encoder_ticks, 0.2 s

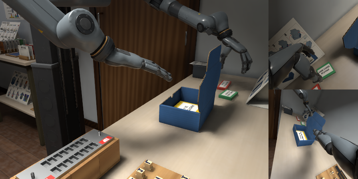R joints -24 96 -30 127 31 3 38, 378 -292 172, 5 22 -97, 81 56 17, 28, tips 58 103 74, 33 142 96, 6 153 101, -22 144 97. L joints 45 46 -63 79 49 -39 29, 675 184 136, -3 -1 -100, -93 36 2, 80, tips 17 2 123, 28 -94 125, 6 -95 125, -17 -95 121. Torso joints 819. Base. Camera 577 -831 376, -32 88 -34, 94 33 -1
1773,3142,1705,3488,2398,2084,2478,28,58,103,74,33,142,96,6,153,101,-22,144,97,2555,2567,1334,2943,2602,1604,2375,80,17,2,123,28,-94,125,6,-95,125,-17,-95,121,819,0,0,2048

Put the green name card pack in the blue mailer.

1827,3197,1628,3476,2340,2152,2423,29,58,103,74,33,142,96,6,153,102,-22,145,97,2542,2499,1307,2834,2572,1677,2360,80,17,2,124,28,-95,125,6,-95,125,-17,-95,121,818,0,0,2048
